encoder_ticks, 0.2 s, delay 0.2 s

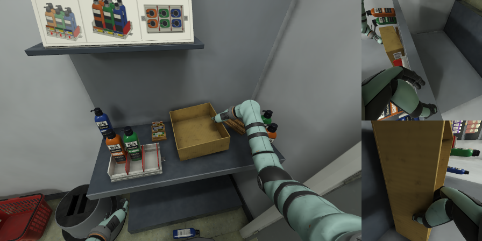R joints 40 24 14 69 77 -89 -94, 641 -330 933, 74 -14 -66, 0 98 -22, 0, tips 14 33 104, 20 44 105, 5 44 105. L joints 0 50 -55 126 -20 -56 28, 333 190 810, 67 36 -65, -49 87 -3, 45, tips 13 -10 104, 17 -68 106, 3 -68 105. Torso joints 298. Base. Head -11 38. Camera 115 -17 1434, 73 -15 -67, -19 -98 1
2501,2320,2212,2829,2920,1035,973,0,14,33,104,20,44,105,5,44,105,2050,2620,1425,3484,1824,1408,2365,45,13,-10,104,17,-68,106,3,-68,105,298,0,0,2048,1920,2478

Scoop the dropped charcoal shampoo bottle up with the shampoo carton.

2513,2329,2179,2921,2868,961,1062,0,16,55,93,16,30,98,4,35,101,2050,2620,1425,3484,1823,1408,2365,45,13,-10,104,17,-68,106,3,-68,105,298,0,0,2048,1921,2478
